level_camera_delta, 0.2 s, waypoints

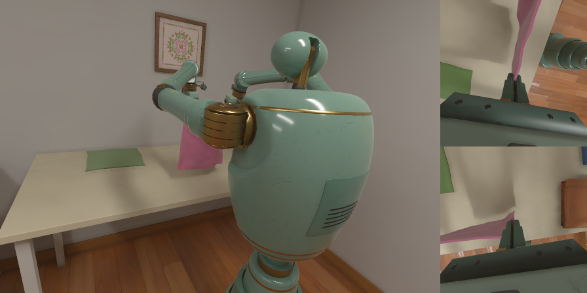R 80 216 1188, -17 94 29, 86 0 51, 3. L -124 214 1072, 7 100 5, 50 1 -87, 4. Base. Camera 564, 3 31 95, 99 -11 0

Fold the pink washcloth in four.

R508515487500500500499 L506516488500500500501 B500500500
